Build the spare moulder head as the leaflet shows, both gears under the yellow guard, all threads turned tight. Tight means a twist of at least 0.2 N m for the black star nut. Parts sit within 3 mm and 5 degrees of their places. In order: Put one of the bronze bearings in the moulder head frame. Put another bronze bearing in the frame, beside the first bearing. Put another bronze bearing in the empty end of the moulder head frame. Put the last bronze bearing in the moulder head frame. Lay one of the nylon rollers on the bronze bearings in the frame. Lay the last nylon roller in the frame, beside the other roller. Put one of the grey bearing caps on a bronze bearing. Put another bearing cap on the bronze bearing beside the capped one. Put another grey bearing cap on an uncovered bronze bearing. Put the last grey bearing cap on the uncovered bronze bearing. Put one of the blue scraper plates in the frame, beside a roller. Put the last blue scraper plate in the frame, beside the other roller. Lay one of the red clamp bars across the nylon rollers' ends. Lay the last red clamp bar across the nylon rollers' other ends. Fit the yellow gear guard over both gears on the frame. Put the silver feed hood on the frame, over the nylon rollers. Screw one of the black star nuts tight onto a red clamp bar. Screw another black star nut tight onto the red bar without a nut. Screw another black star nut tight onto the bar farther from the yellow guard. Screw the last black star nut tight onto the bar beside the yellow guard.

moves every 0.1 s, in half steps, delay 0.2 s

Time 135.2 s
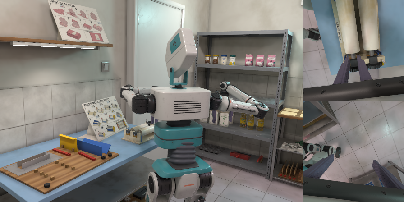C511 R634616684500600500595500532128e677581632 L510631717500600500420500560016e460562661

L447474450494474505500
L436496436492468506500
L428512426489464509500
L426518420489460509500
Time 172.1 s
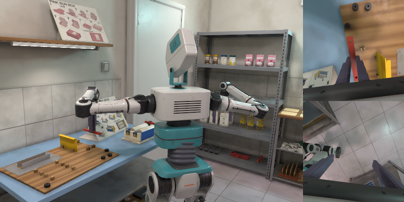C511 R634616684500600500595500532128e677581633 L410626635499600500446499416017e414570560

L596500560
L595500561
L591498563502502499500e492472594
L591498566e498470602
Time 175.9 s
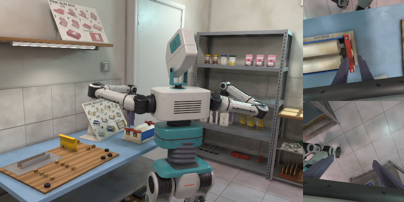C511 R634616684500600500595500532128e677581633 L464625674498600501441500419029e415555617

L400504448498498501500
L399504447498496501500
L399504447
L399504447500496500500
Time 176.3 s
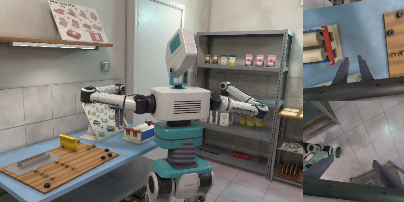C511 R634616684500600500595500532128e677582633 L444624664500600501442500418029e410559597

L400502448
L400502448498498501500
L399504447498498501500
L400504445
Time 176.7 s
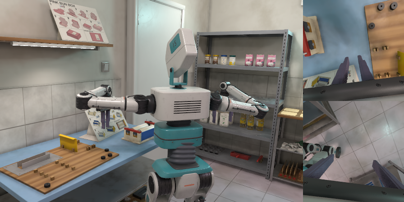C511 R634616684500600500595500532128e677582633 L422624653500600501444501417029e410564578

L400502445498498501500
L402502444498496501500
L403504443
L402504441500498503500
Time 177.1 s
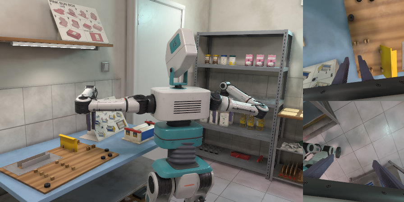C511 R634616684500600500595500532128e677582633 L400625641500600500446500416029e412567567

L405502439500498503500e507508482
Re500496497 L417502445e503508490
L433502455e502506496
L457502470
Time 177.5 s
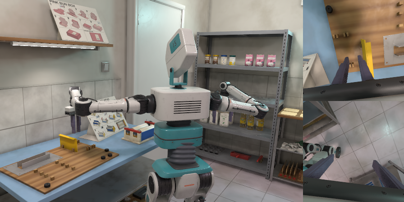C511 R634616684500600500595500532128e677582633 L379626628500600500447500415029e414569562

L482502486498498501500
hold
hold
hold
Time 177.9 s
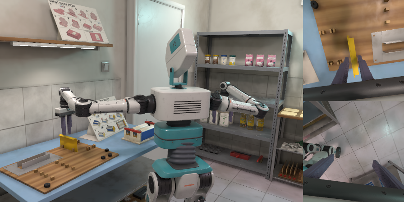C511 R634616684500600500595500532128e677581632 L369626621500600500448500415029e414569561

L500510500
L500522500
L500528500
L500528500
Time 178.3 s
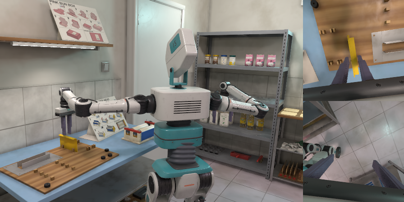C511 R634616684500600500595500532128e677581632 L369627621500600500448500414029e414569561

L499520498
hold
L500500500
hold
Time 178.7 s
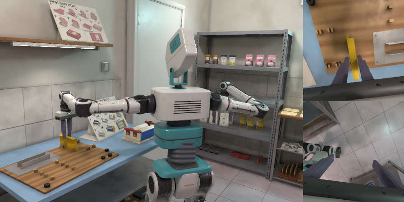C511 R634616684500600500595500532128e677581632 L369632621500600500448500414029e414569561

L500498500500500500471
hold
L500500500
hold
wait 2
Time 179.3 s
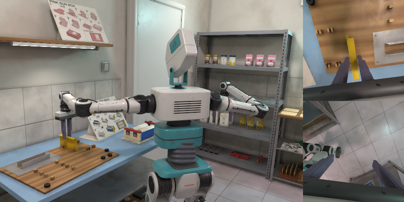C511 R634616684500600500595500532128e677581632 L369632621500600500448500414020e414569561

L500496500
L500474500
L501450502
L515436506
L531436514
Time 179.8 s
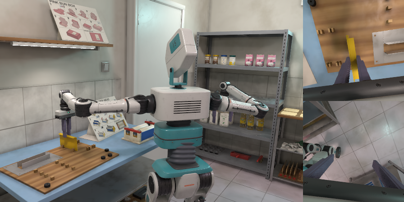C511 R634616684500600500595500532128e677581632 L369627621500600500448500414020e414569561

L555452526
L575470536
L592482541500502500500
L598486543
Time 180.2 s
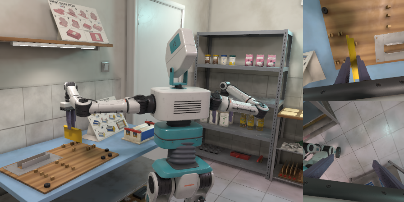C511 R634616684500600500595500532128e677581632 L378617625499600500448499414020e414569562

L601486543500502497500
L602486545
L601486546500502497500
L601486546
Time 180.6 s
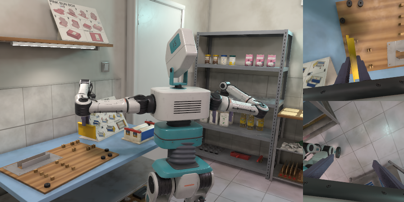C511 R634616684500600500595500532128e677581633 L399614634499600500447499415020e413568563

L601486549
L597486551e491474560
L595486555500502497500e491466567
L595486558502504499500
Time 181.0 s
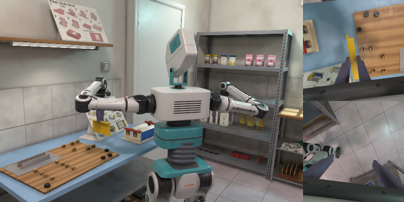C511 R634616684500600500595500532128e677581633 L421611644499600500446499416020e411565572

L592486561
L588486566
L585486571499502498500
L584486574
